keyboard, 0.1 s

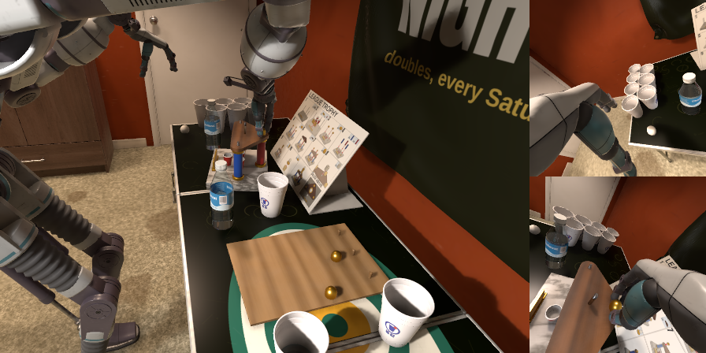R 12 446 1058, 1 100 2, 30 -2 95, 20, tips 21 36 154, 34 76 156, 9 77 155. L -417 340 1364, 1 100 2, -69 3 -72, 119, tips 21 14 152, 30 -130 154, 6 -130 154. Base. Camera 624, 2 52 86, 100 -5 0

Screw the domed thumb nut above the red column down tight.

R> x18 thumb 1 11 -4 index -1 -6 -2 middle -1 -5 -2
